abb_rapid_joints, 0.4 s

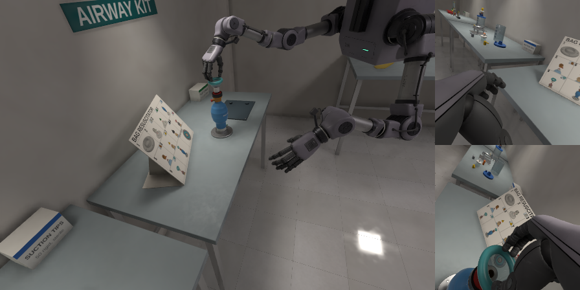R joints 79 -13 36 11 -80 -21, 761 -67 329, 2 0 -100, 82 57 1, 47, tips 15 16 124, 23 78 126, 5 78 125, -11 40 66, -27 37 60. L joints 5 23 110 20 -54 69, 584 342 134, 51 -57 -64, -74 -67 0, 96, tips 15 26 117, 27 -119 116, 5 -119 117, -17 -119 114, -42 -113 95. Torso joints 399. Base. Camera 863 920 654, -5 -80 -60, -98 15 -12
T_ROB_R: MoveAbsJ [79.1,-13.5,36.1,10.7,-80.2,-20.8], vmax, fine, tool0;
T_ROB_R: g_MoveTo 47.2;
T_ROB_R: Set_thumb [14.7,15.8,124.4];
T_ROB_R: Set_index [23.3,77.7,125.5];
T_ROB_R: Set_middle [5.0,78.1,125.2];
T_ROB_R: Set_ring [-11.3,40.2,66.0];
T_ROB_R: Set_little [-27.0,37.5,59.7];
T_ROB_L: MoveAbsJ [4.7,23.2,109.7,20.2,-54.0,68.9], vmax, fine, tool0;
T_ROB_L: g_MoveTo 96.0;
T_ROB_L: Set_thumb [14.8,26.0,116.9];
T_ROB_L: Set_index [27.4,-118.5,116.4];
T_ROB_L: Set_middle [5.0,-119.2,117.4];
T_ROB_L: Set_ring [-17.4,-118.9,114.0];
T_ROB_L: Set_little [-42.2,-113.0,95.3];
Set_torso [399.5];
Set_base [0.0,0.0,0.0];

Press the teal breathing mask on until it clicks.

T_ROB_R: MoveAbsJ [82.7,-13.1,29.4,11.9,-77.9,-21.1], vmax, fine, tool0;
T_ROB_R: g_MoveTo 48.5;
T_ROB_R: Set_thumb [15.0,15.4,124.9];
T_ROB_R: Set_index [23.3,79.2,125.8];
T_ROB_R: Set_middle [5.0,78.1,125.8];
T_ROB_R: Set_ring [-11.3,40.9,66.1];
T_ROB_R: Set_little [-27.0,37.4,59.8];
T_ROB_L: MoveAbsJ [4.7,23.3,109.9,20.2,-54.2,69.0], vmax, fine, tool0;
T_ROB_L: Set_thumb [14.9,26.1,116.8];
T_ROB_L: Set_index [27.8,-118.4,116.5];
T_ROB_L: Set_ring [-17.3,-119.3,114.2];
T_ROB_L: Set_little [-42.5,-113.8,94.8];
Set_base [-0.1,-0.1,0.0];
